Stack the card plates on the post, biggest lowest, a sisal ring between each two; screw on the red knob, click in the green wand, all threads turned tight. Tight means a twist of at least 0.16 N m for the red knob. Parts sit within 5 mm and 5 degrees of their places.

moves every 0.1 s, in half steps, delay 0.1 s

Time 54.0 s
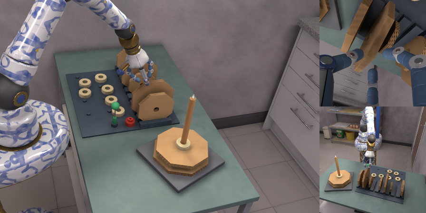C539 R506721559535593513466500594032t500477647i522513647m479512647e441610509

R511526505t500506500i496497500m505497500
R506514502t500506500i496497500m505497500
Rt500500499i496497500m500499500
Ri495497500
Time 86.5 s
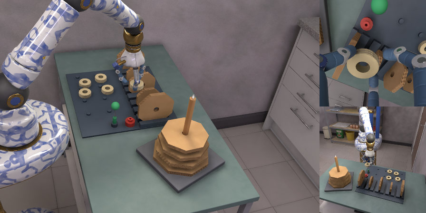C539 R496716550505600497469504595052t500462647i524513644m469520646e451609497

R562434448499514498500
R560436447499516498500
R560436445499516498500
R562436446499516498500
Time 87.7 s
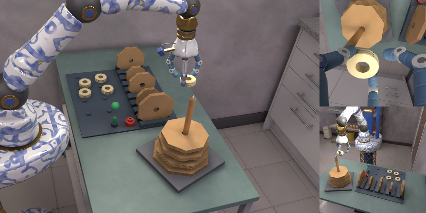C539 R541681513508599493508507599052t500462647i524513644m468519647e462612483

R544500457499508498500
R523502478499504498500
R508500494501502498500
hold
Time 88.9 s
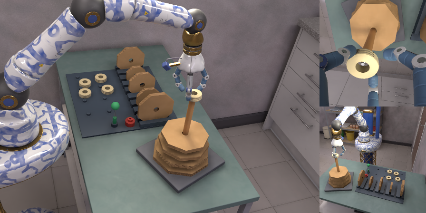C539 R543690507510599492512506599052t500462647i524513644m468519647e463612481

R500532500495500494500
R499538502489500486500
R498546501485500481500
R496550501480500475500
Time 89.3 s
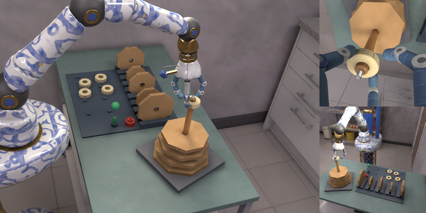C539 R543699507519597486513512598052t500462647i524513644m468519647e461611485

R498552501479500473500
R497550503482500476500
R498550501487500481500
R498560501491500489500
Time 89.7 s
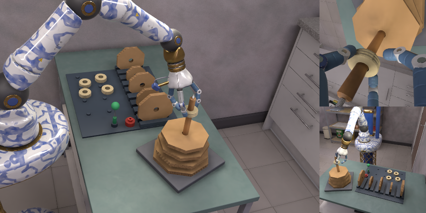C539 R543712506536589473516522596052t500462647i524513644m468519647e458612493

R498572501t500506498m505493498
R500568500t500502500m502497500
R500554500t500499500m500501500
R500530500t500499500i501501500m499501500
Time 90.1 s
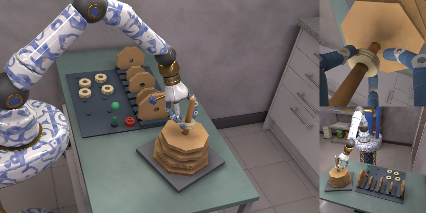C539 R543725506537589472516524596053t500461647i524513644m468520647e461618499

R500510500t500498500i502501500m498501500
Rt500498500i503502500m498500500
Rt500495500i508504501m495502500
Rt500493500i513508502m494503500
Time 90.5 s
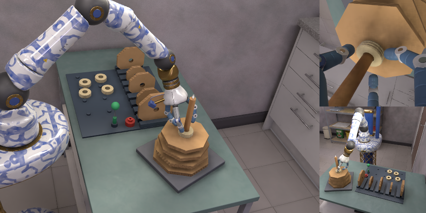C539 R543726506537589472516524596063t500457647i529516645m464522647e462619499

Rt500495500i512507502
Rt500498500i508505501m497501500
hold
R492492506
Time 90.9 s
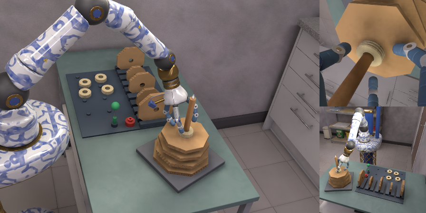C539 R543726506537589472516523596075t500453647i539522646m461523647e462619499

R478480516i502501501
R466474529503494505500t500506500i495497501m505497500
R460474542506484514500t500511500i490494500m510494500
R462476555510478522500t500512500i489494500m510494500
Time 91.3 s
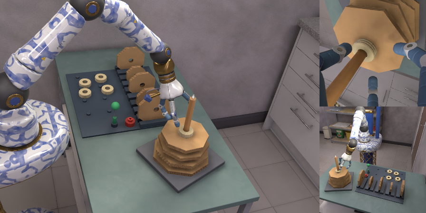C539 R536721513534591476509522597066t500459647i535520647m465521647e458614497

R463480573511476526500t500513500i489494500m511493500
R464484585513474527500t500503499i496498499m504497499
R464490592513474527500t500507498i492495497m508495497
R467498595513474527500t500503500i497498500m503498500
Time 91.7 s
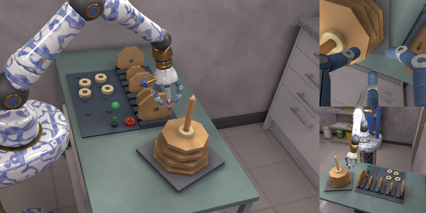C539 R527718531519597489487514598044t500469646i526515646m474515646e460615495

R469504597513474527500t500503500i497498500m503498500
R473508588511476524500t500499501i501501501m499501501
R479508571511480520500t500502500i498499500m502499500
R486508546507488512500t500505499i494497498m506497498
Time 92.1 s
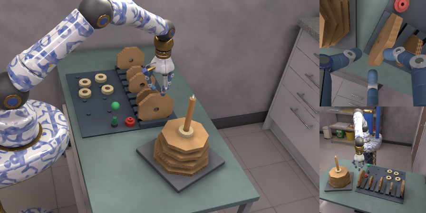C539 R520719550502600498468503595039t500472646i523513646m476514646e466623498

R494504519503496505500t500501500i501500500m500500501
Ri502501501m498501501
R501498498502500501500
hold
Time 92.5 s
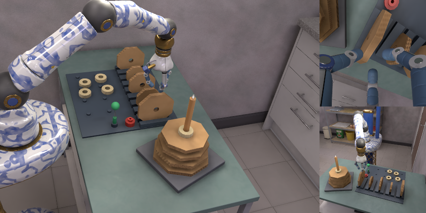C539 R519720552500600499466501594038t500473646i523513647m477513647e467625499

hold
R500516500t500499500
R500534500t500502500i497499500m503498500
R500542500t500504500i496498500m505497500
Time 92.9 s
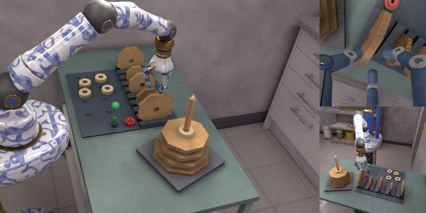C539 R519725552500600499466501594036t500474646i522513647m478513647e468626500

R498542499t500504500i496497500
R498538499t500504500i496497500m505497500
R501530498t500504500i496497500m505497500
R501516498t500504500i495498500m505497500
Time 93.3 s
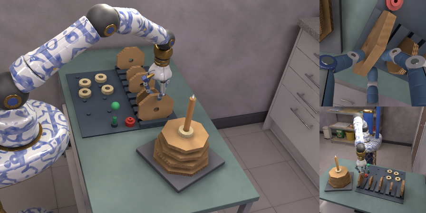C539 R519732552500600499466501594025t500479646i518510647m483510647e470630501

R500504500t500504500i495498500m505497500
Rt500499500i495497500m505497500
Rt500499500i495497500m503498500
Ri495496499m501499499
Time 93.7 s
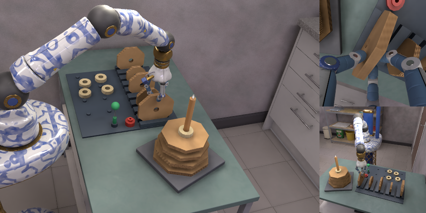C539 R519733552500600499466501594018t500479647i513508647m487508648e470630501

Rt500507498i493496496m508495496
R500496500t500514494i487492491m515491490
R500474500t500518492i483489488m520488487
R500452500498498499500t500518491i487489490m514488489
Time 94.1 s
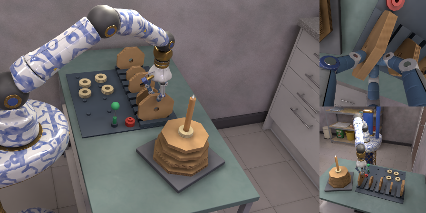C539 R519730552500600499466501594009t500481646i507507644m494507644e469629501

R498444499491498495500m511488491
R498444499484498491500m510488492
R501438498475496486500t500517492i490489492
R502430494467494484500
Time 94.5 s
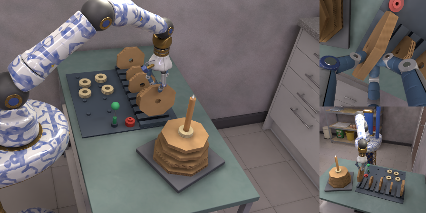C539 R519717552507599488465514593009t500481646i507506644m494506644e464624504

R500428492465494483500
R500428492465494483500i490488492m509487492
R503428490466494481500
R503430489466494481500
